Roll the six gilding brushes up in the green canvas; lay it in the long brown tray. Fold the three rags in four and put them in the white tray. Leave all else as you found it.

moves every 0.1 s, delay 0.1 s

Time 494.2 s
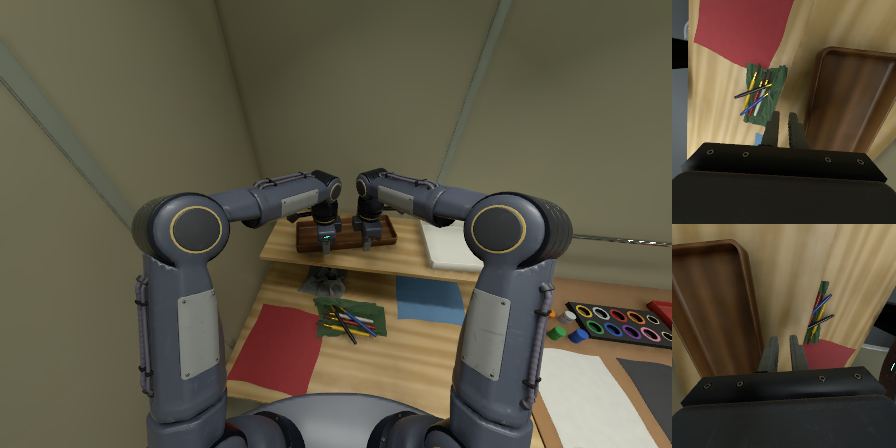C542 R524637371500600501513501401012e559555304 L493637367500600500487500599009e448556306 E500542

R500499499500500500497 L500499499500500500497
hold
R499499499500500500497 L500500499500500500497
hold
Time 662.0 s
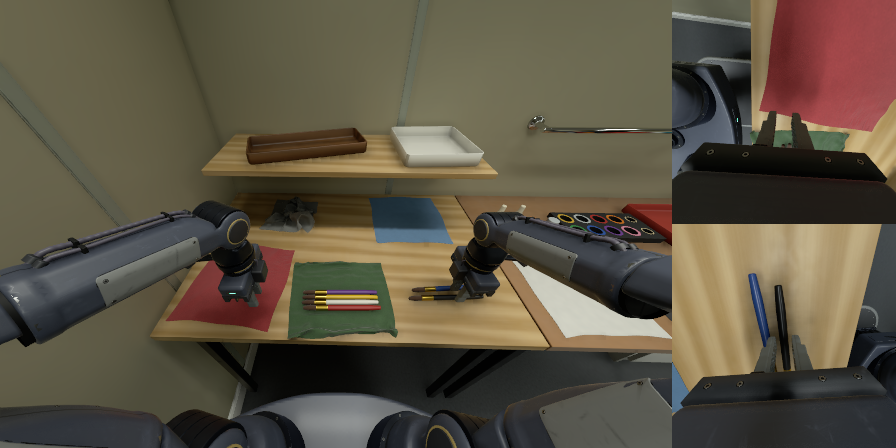C543 R578635326500600500501500400021e579541257 L452623318500600500501500600021e419540251 E500542

R500506499
R500506499
R500505499501499500500
R500503499
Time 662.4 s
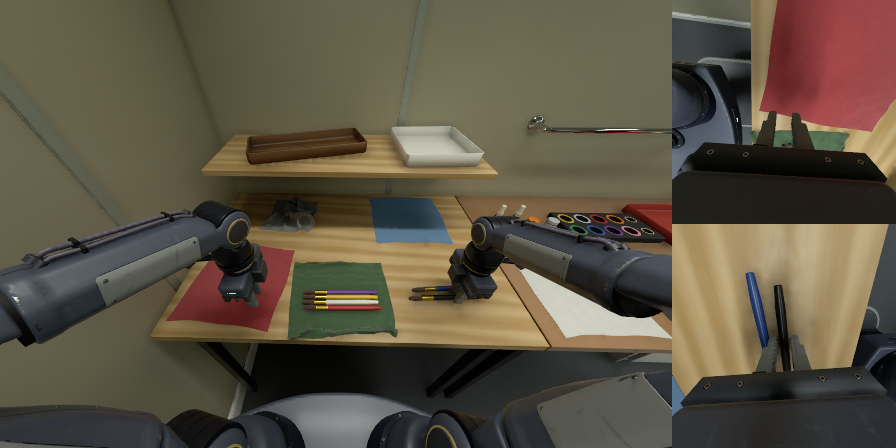C543 R578638326500600500501500400018e579541258 L452623318500600500501500600021e419540251 E500542

R500501499500500500500
R500501499
hold
hold
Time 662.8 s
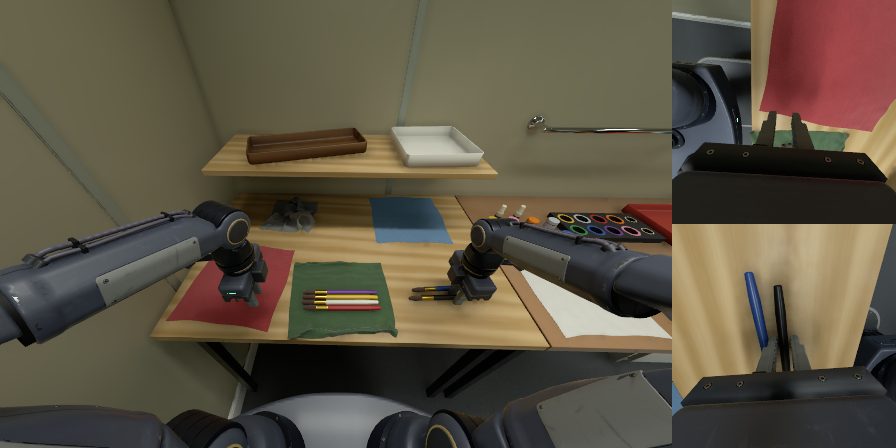C543 R578639326500600500502500400018e579541258 L452623318500600500501500600021e419540251 E500542

hold
R500499500500500500497
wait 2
R500500499500500500497
hold
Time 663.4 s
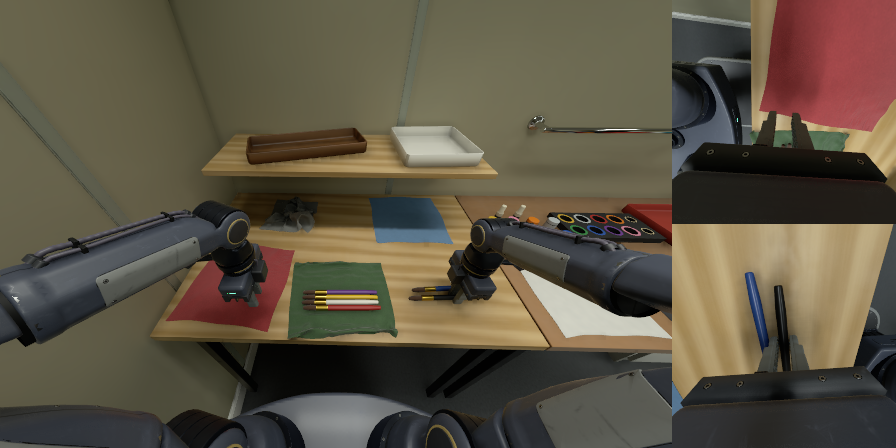C543 R578639326500600500502500400014e579541259 L452623318500600500501500600021e419540251 E500542

R500500499500500500497
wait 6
R500498499500500500496
R499496499
R499494499
R499492499
R498489499
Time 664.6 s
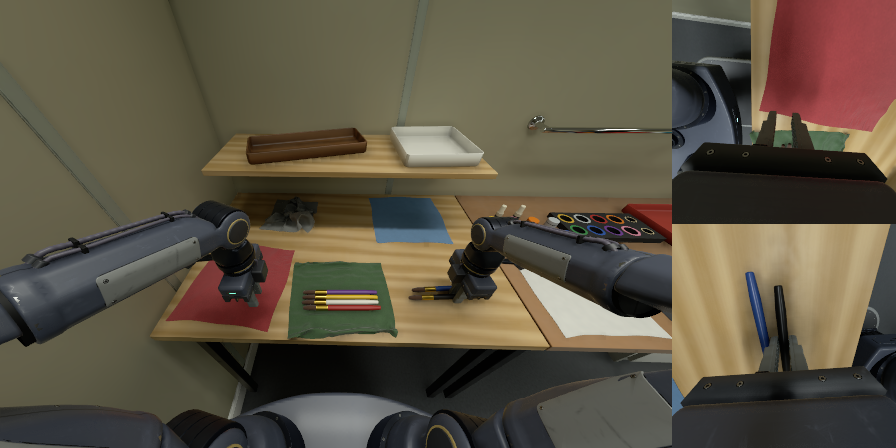C543 R578637326500600500501500400013e579541257 L452623318500600500501500600021e419540251 E500542

R496488499501500500505
R489486498
R481484497500501500500
R474486497
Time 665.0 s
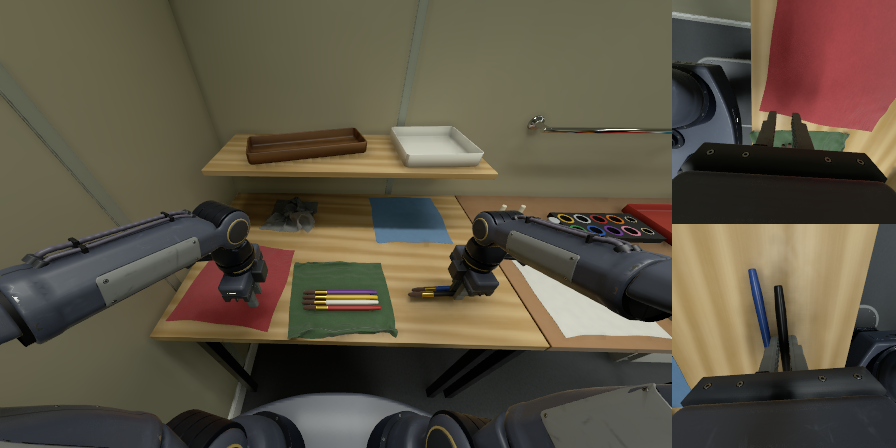C543 R575632326500600501501501400013e578540254 L452623318500600500501500600021e419540251 E500542

R468491497
R462496496
R456499495500501501500
R450500495
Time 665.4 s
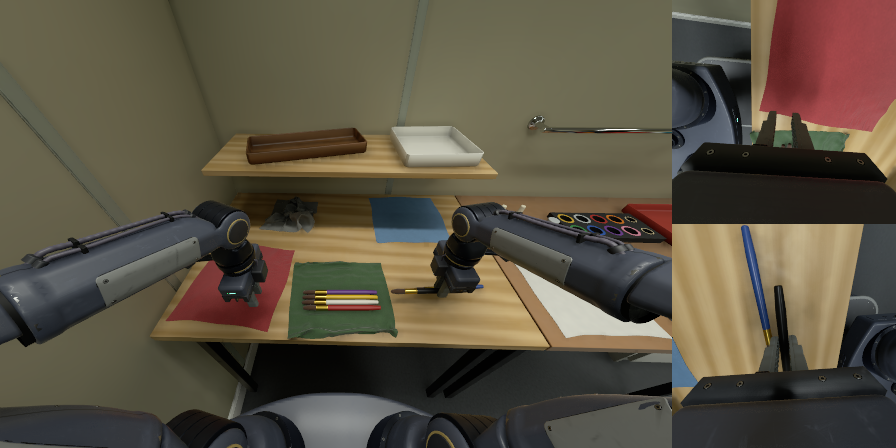C543 R562629325501600500501500400013e578540254 L452623318500600500501500600021e419540251 E500542

R447500495
R446499495
R446499495
R449499495
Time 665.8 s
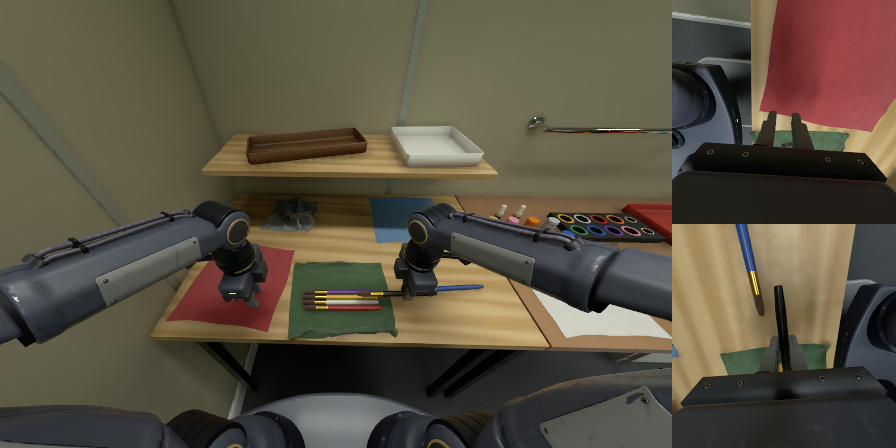C543 R537629323500600500500500400013e575540263 L452623318500600500501500600021e419540251 E500542

R456500496
R464500497
R472500498
R479501498
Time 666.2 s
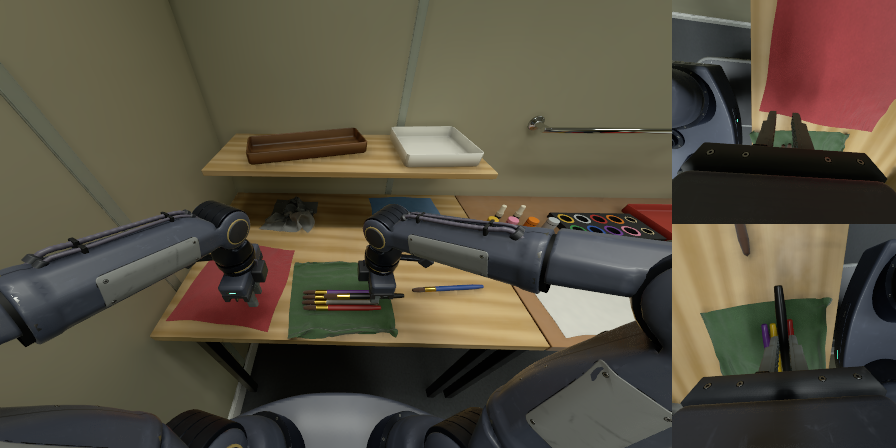C543 R519629322500600500500500400013e570540271 L452623318500600500501500600021e419540251 E500542

R483502498
R484503498
R486504498
R489505498
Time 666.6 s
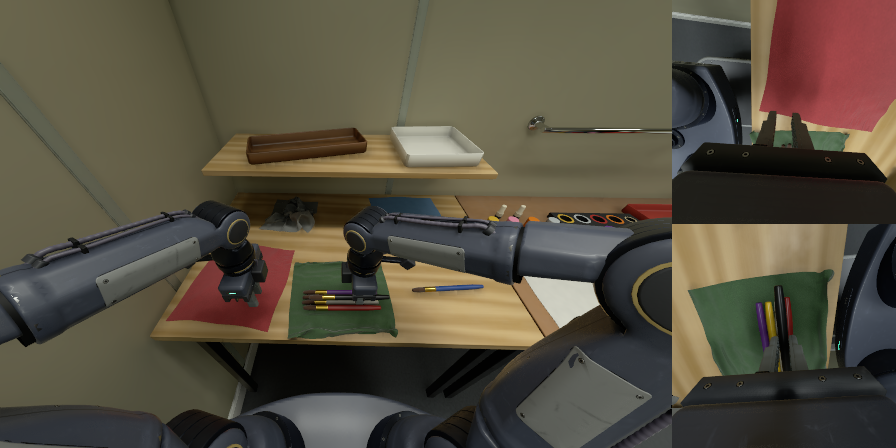C543 R513630322500600500500500400013e568541275 L452623318500600500501500600021e419540251 E500542

R491506498
R494505499
R497504499
R499504499
